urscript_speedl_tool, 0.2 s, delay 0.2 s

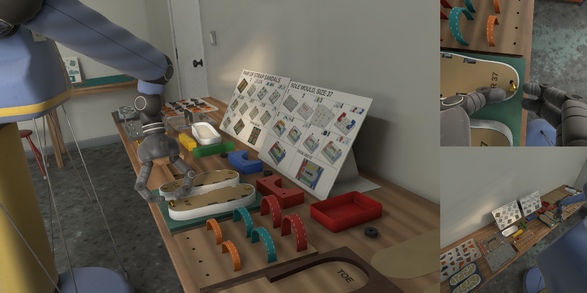R -174 438 904, 14 93 -35, -93 0 -38, 27, tips 0 -25 159, 15 24 160, -15 24 160. Base. Camera 474, -3 32 95, 100 9 0

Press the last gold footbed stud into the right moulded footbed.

speedl(in_tool([-0.001, -0.001, 0.001, 0.00, 0.00, 0.00]), a=5)
rq_move(210)
set_thumb([0.000, 0.000, 0.000])
set_index([0.000, 0.000, 0.000])
set_middle([0.000, 0.000, 0.000])
set_base([0.000, 0.000, 0.00])
